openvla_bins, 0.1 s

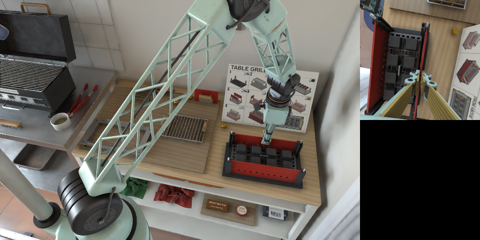R 389 88 1213, 5 69 72, 22 -71 67, 4. Base. Camera 1054, -5 -69 -72

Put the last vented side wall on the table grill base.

128 128 128 128 128 128 29 128 128 128
